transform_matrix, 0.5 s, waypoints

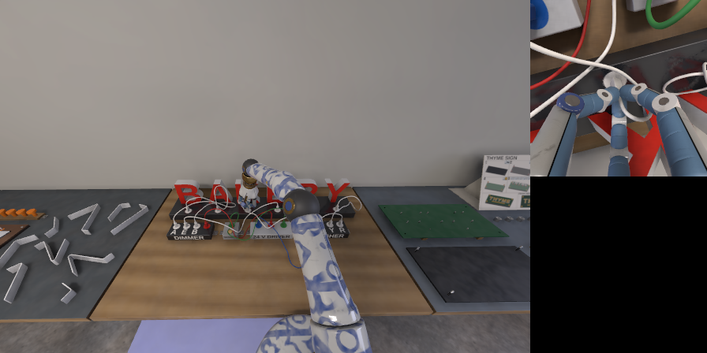R 681 225 78, 13 12 -98, 67 72 18, 0, tips 0 -7 145, 8 5 147, -7 5 147. Base. Camera 26 149 718, 82 -2 -58, -2 -100 0
matrix: -0.731 0.669 0.130 0.681 0.682 0.721 0.123 0.225 -0.011 0.179 -0.984 0.078; gripper: 0.000; thumb: 0.000 -0.007 0.145; index: 0.008 0.005 0.147; middle: -0.007 0.005 0.147
base: 0.000 0.000 0.000

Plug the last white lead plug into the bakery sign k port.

matrix: -0.732 0.671 0.118 0.681 0.681 0.723 0.117 0.225 -0.007 0.166 -0.986 0.079; gripper: 0.034; thumb: 0.000 -0.028 0.146; index: 0.024 0.014 0.146; middle: -0.024 0.013 0.146
